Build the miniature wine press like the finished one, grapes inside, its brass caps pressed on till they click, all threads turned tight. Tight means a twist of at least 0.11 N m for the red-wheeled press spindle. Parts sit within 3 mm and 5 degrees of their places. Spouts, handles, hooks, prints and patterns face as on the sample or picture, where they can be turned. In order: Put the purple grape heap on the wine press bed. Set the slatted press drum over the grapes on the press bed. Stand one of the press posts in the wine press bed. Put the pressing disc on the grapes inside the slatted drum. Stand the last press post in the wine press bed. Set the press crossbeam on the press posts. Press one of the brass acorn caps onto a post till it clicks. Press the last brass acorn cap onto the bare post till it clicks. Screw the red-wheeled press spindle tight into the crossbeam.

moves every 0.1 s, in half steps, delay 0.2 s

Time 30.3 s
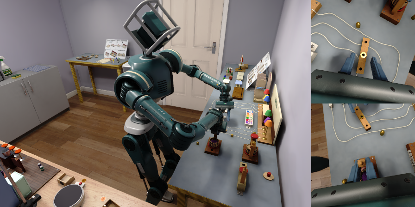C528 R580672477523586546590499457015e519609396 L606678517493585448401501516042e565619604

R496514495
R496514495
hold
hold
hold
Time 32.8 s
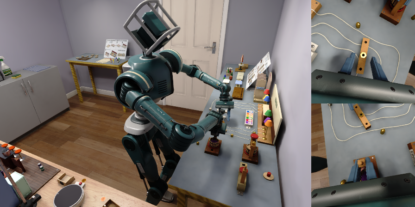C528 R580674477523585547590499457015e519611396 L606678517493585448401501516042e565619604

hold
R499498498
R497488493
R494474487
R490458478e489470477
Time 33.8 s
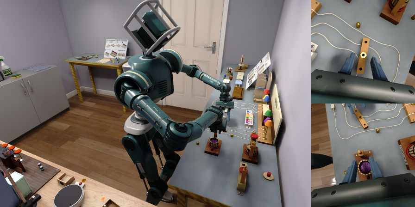C528 R577662469524585546589499455032e514604390 L606678517493585448401501516042e565619604

R533512426501536497500
R533514426501536497504
R533514426501536497500
R536512427502536495500
R538512431502536495500
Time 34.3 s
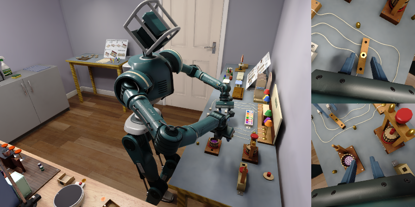C528 R584662451538584538573498432036e506603383 L606678517493585448401501516042e565619604

R541514433501536497500
R547514437501536497500e506502504
R550514443501536497500
R554514447501536497500
R558516450501536497500
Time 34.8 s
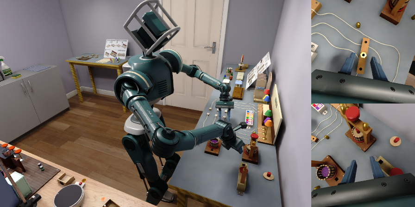C528 R596665433552582524547497412036e503604382 L606678517493585448401501516042e565619604

R564516454500536496500
R565514455500536496500
R563516456501536497500
R563516456503536496500
R560520458501532497500
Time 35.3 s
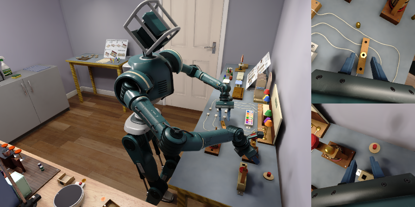C528 R612669420559580507515497401036e510608388 L607678517493585448401501516042e565619604

R552524466501526497500
R537528480501516497500
R520528490499508498500
R507516497
hold
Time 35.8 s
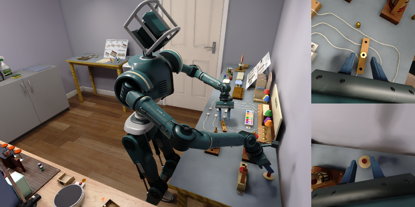C528 R625675412561579494492499400036e520612398 L607678517493585448401501516042e565619604

R501500502
hold
hold
hold
R504514500
R507526501
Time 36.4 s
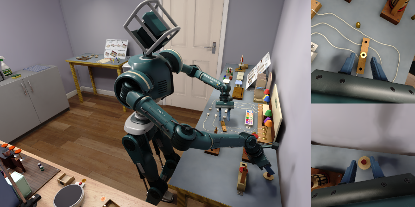C528 R626677412561579493492498400036e521613400 L607678517493585448401501516042e565619604

R509530500
R508526498
hold
R502504499
R500500500
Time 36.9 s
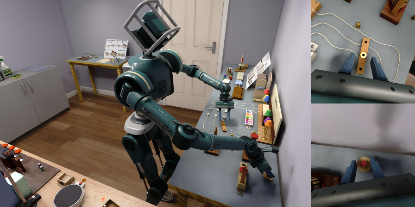C528 R628683412561579494492498400036e523616403 L606678517493585448401501516042e565619604

R500500500500500500464
hold
hold
R500500500
hold
hold
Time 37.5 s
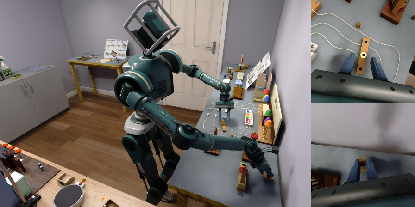C528 R628683411561579494492498400015e523616404 L606678517493585448401501516042e565619604

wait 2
R500486500
R495468504500498500500
R477448513500490500500
R457440525500482500500e461466443
R436442538502474499500
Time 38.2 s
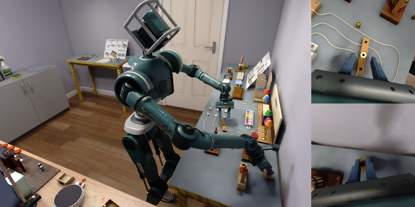C528 R627678412561579494493498400014e523615402 L607678517493585448401501516042e565619604

R421450549502470499500
R415454554501466502500
R415456559501464502500
R417464567501464502500
R420472574501464502500e465478474
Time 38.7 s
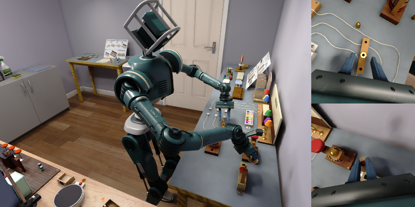C528 R608664424561579510518498402014e509608387 L606678517493585448401501516042e565619604

R427482584500464500500
R434492594500464500500
R441504599501464502500
R448508599501466502500
R451512597501468502500
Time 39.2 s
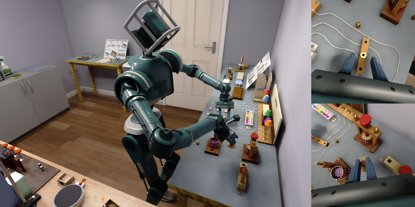C528 R589659445555579529548498413014e501604381 L606678517493585448401501516042e565619604

R459516584500472500500e524510517
R473524555500482500500
R489528523500492500500
R496522506
hold
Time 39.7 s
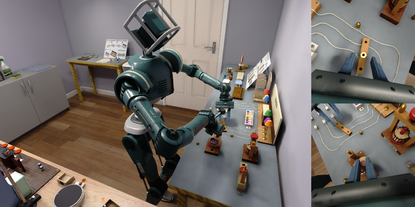C528 R579664465546579540567499426014e506607385 L607678517493585448401501516042e565619604

hold
hold
R491504509
R483510515
R486516513
R495518504
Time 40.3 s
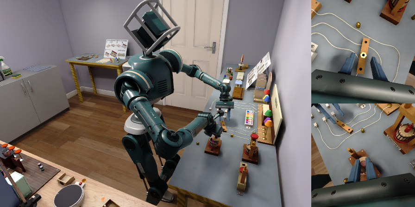C528 R577666467546579541568499426014e506609386 L607678517493585448401501516042e565619604

R500518500
R500518500
R500516500
R500516500
hold
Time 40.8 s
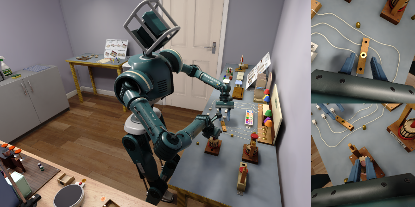C528 R576671468546579541568499426014e505613387 L606678517493585448401501516042e565619604

hold
hold
hold
R500500500500502500511
hold
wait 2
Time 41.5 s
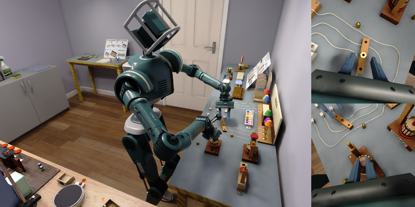C528 R576672468546579540567499426018e505614387 L607678517493585448401501516042e565619604

R499498498
R496486495
R493468490
R490452478500504500500e487466477
R487444464501510502500
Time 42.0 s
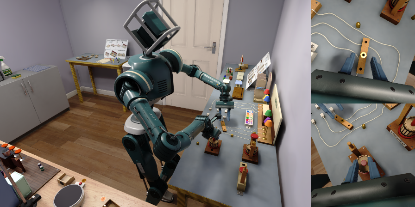C528 R575670467546579540567499426025e505613387 L607678517493585448401501516042e565619604

R494458447501522502500
R504478436501534502500
R510488429499538503500
R509490427499538503510
R509490427498538501500
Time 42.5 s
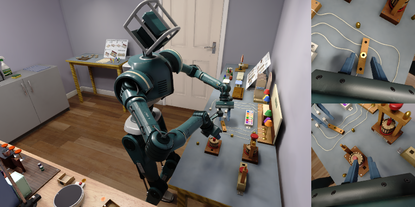C528 R574660456551579533555500416025e498607381 L606678517493585448401501516042e565619604

R507492428498540501500
R509490427501540502500
R507490428501538502500e483488493
R507490428499538503500
R507490428498538501500
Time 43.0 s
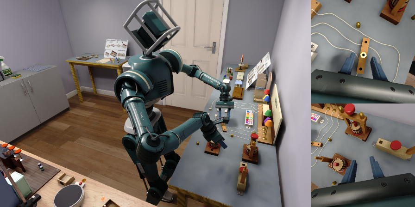C528 R577657435558580511518501402035e490606378 L607678517493585448401501516042e565619604

R506490426498540501500
R507490428499538503500
R507490428501538502500
R505490429501538502500
R506494430499536503500
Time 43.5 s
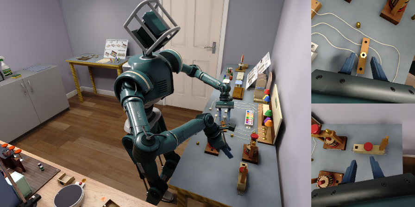C528 R579655416557581490483500401035e487604376 L606678517493585448401501516042e565619604

R510500438498532501500
R512512456498522501500
R514522478
R512516492500502500500
Re504496500
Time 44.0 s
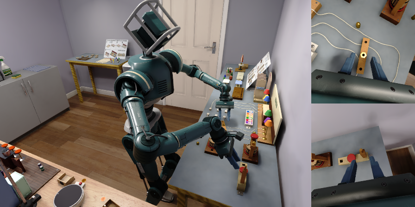C528 R581655400552582475457500409035e487604376 L606678517493585448401501516042e565619604

R500500500
hold
R502502499
R507510497
R513522496
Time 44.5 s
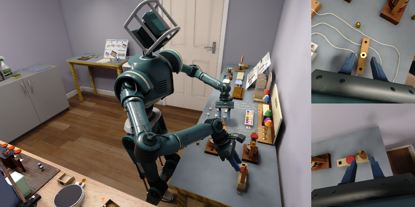C528 R582657400552582475457500410035e488604377 L606678517493585448401501516042e565619604

R522536491
R527544487
R523538489
R516524492
R507512497
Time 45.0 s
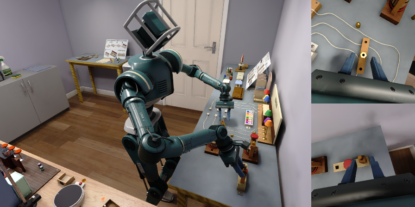C528 R587665398552582475457500410035e491607378 L607678517493585448401501516042e565619604

hold
hold
R500500500500500500465
hold
hold
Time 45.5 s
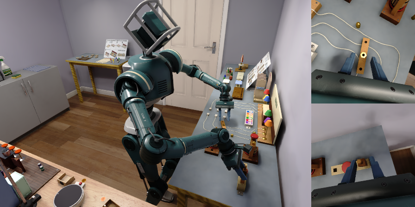C528 R589667397552582475457500409034e493609379 L606678517493585448401501516042e565619604

hold
hold
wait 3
R500488500
R500476500
R500464500
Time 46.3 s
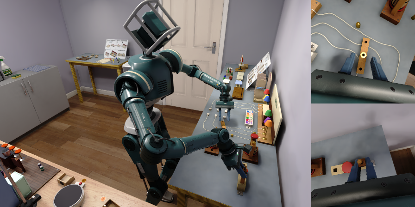C528 R589667397552582475457500409015e493609379 L606678517493585448401501516042e565619604

R500460504500496500500
R498458514500488500500
R494462529500478500500
R492472539499470498500e487482491
R490484545500466500500e487482491
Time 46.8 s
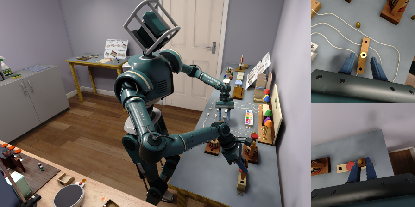C528 R589658398553582477461500408015e492605378 L607678517493585448401501516042e565619604

R489492547500464500500
R489494547500464500500
R489498547500464500500
R489500547500464500500
R489504547500464500500
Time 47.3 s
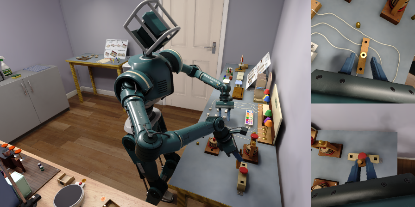C528 R586654409557582492487499401015e489602376 L607678517493585448401501516042e565619604

R488508548500462500500
R487510546500464500500
R487512546500464500500
R488512548501464502500
R488510548501464502500
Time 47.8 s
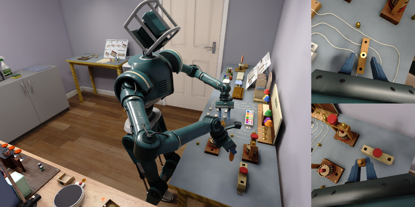C528 R583655422556582513524498403015e488602376 L606678517493585448401501516042e565619604

R487508546500464500500e510496502
R485510547500464500500e512496503
R485512547500464500500e515498504
R485510547500464500500
R485510547502462499500
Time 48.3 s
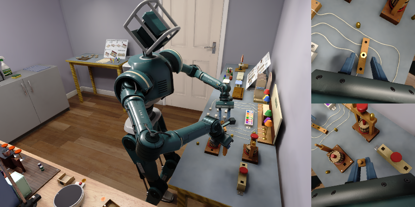C528 R579658435548582530555499416015e491602377 L607678517493585448401501516042e565619604

R485510547502462499500
R484512545500464500500
R484510545500464500500
R484512541500466500500
R486516536500470500500
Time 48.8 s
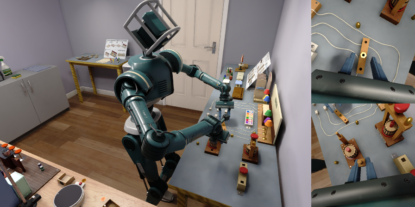C528 R575661448535582545580499439015e495604379 L606678517493585448401501516042e565619604

R492524524501482502500
R496528511501492502500
R499520503500498500500
hold
hold
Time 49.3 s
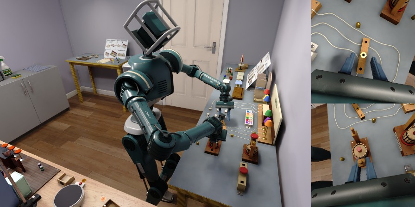C528 R572666455524582552591500458015e500607382 L607678517493585448401501516042e565619604

hold
R495504509498500501500
R491510518
R492516515
R496518506500502500500
R498516501
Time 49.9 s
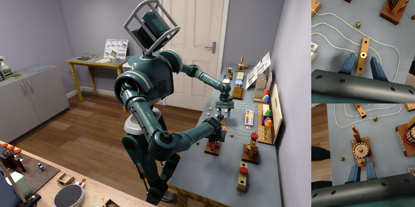C528 R571668457524583551591499458015e501608382 L607678517493585448401501516042e565619604

R498510501
R498508501498500501500
R499508498
R496510497
R496512497499500503500
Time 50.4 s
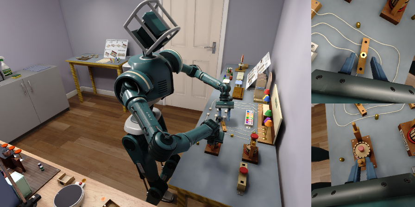C528 R571671458525583550590499457015e501609383 L606678517493585448401501516042e565619604

R496514497
R495516498497500504500
R494514496
hold
hold
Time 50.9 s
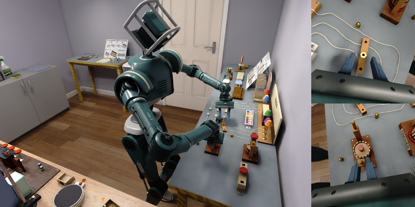C528 R571673458525583550590499457015e501610383 L606678517493585448401501516042e565619604

R494516496
R494522496496500506500
R494526496
R493528495
R493530495
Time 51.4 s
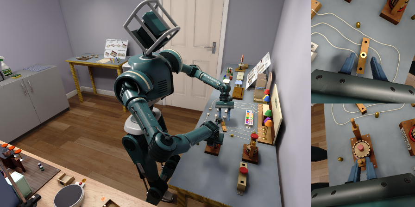C528 R571674458525583550590499457015e500611383 L606678517493585448401501516042e565619604

R491534495
R491536495
R491538495
hold
R491538495495500507500
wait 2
R493530495495500504500
R496522495497500504500
R496514497
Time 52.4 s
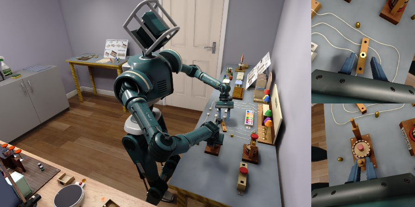C528 R571674458525583551590499457015e501611383 L606678517493585448401502516042e565619604

R499508498498500501500
R499504498
R502502499
hold
R502502499500500500517
hold
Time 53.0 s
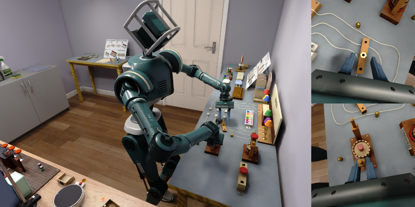C528 R571674458525583550590499457015e500611383 L606678517493585448401501516042e565619604

hold
R500500500
R497498499 L500502500
R497488493e497486493 L498508496
R493476486 L498518492
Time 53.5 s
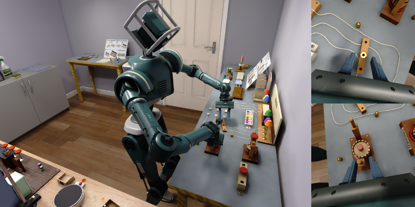C528 R571674458525583551590499457032e501611383 L607678517493585448401501516042e565619604

R489460477 L496528487498498501500
R483450468 L495534485
R481448465500504500500 L496530487
R476456469498510501500 L498520492500500500460
R475478481498522501500 L500510496500500500460
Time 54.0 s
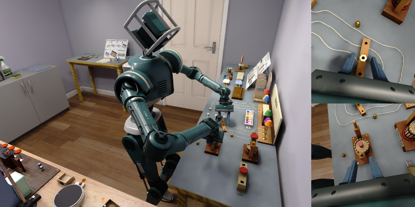C528 R568665452525583550590499457032e496606380 L606684514493584447401501515042e565622602

R472502493499530503500 L500504500500500500460
R471514500499534503500
R473516500497536504500
R473516500497536504500
R471516500497536504500
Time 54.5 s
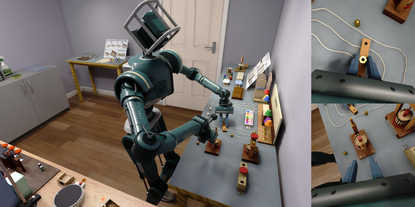C528 R561662449535584542577499437032e487603376 L606686513492584447401501515021e565624601

R470516499499536503500
R470516499499536503500
R472516498499534503500
R477512498499530503500
R482510500498522501500e497510504
